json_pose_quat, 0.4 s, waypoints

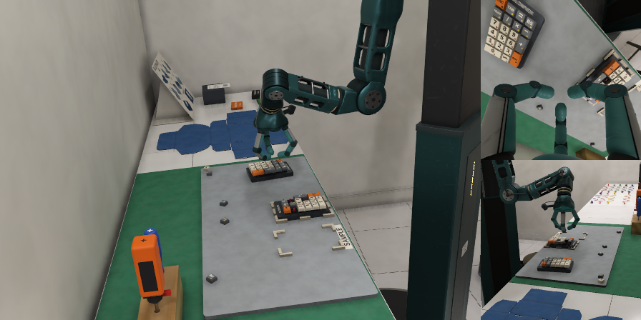R 303 215 125, -1 0 -100, -82 57 1, 25, tips 0 -21 137, 18 10 137, -18 10 136. Base. Camera -482 1188 663, 63 -67 -39, -75 -65 -9
{"arm": {"position": [0.303, 0.215, 0.125], "rotation": [0.002, 0.463, -0.886, -0.003], "gripper": 0.025, "thumb": [0.000, -0.021, 0.137], "index": [0.018, 0.010, 0.137], "middle": [-0.018, 0.010, 0.136]}, "base": [0.000, 0.000, 0.000]}

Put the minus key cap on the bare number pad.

{"arm": {"position": [0.439, 0.218, 0.182], "rotation": [-0.005, 0.320, -0.948, 0.000], "thumb": [0.000, -0.020, 0.137], "index": [0.018, 0.011, 0.137], "middle": [-0.018, 0.010, 0.137]}}
